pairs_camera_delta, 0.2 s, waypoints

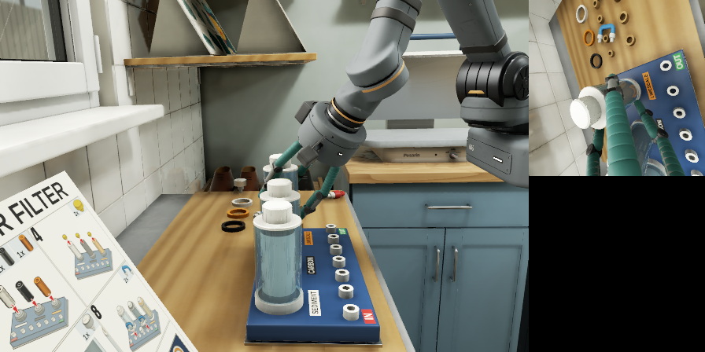R 40 41 825, -43 67 61, 89 20 41, 76. Base. Camera 1207, -3 -97 -24

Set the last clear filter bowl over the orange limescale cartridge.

position x=+1 y=+0 z=+0 rotation rx=+0.0 ry=+0.0 rz=+0.1 grip=-12 | base forward=+0 left=+0 turn_left=+0.0
